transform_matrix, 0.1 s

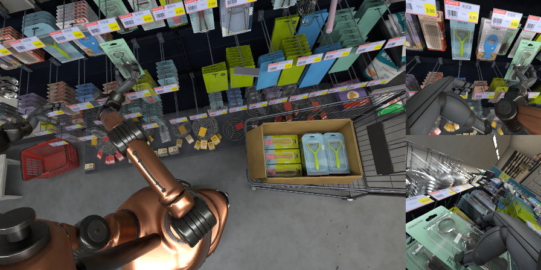R 649 19 1288, 95 -7 29, -8 -100 4, 56, tips 13 5 105, 18 74 105, 3 73 105, -10 73 102. L 474 257 1318, 6 -79 -61, -93 -26 25, 81, tips 13 10 103, 18 -89 104, 3 -89 105, -11 -90 102. Camera 57 -310 2054, 30 8 -95, -15 -98 -13
right matrix: -0.291 -0.079 0.953 0.649 0.057 -0.996 -0.065 0.019 0.955 0.036 0.295 1.288; gripper: 0.056; thumb: 0.013 0.005 0.105; index: 0.018 0.074 0.105; middle: 0.003 0.073 0.105; ring: -0.010 0.073 0.102
left matrix: 0.355 -0.933 0.063 0.474 -0.551 -0.263 -0.792 0.257 0.755 0.246 -0.608 1.318; gripper: 0.081; thumb: 0.013 0.010 0.103; index: 0.018 -0.089 0.104; middle: 0.003 -0.089 0.105; ring: -0.011 -0.090 0.102

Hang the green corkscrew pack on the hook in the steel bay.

right matrix: -0.297 -0.074 0.952 0.663 0.057 -0.997 -0.060 0.023 0.953 0.036 0.300 1.288; gripper: 0.042; thumb: 0.013 0.024 0.104; index: 0.018 0.065 0.105; middle: 0.003 0.067 0.105; ring: -0.010 0.070 0.102
left matrix: 0.355 -0.933 0.063 0.474 -0.551 -0.263 -0.792 0.257 0.755 0.246 -0.607 1.318
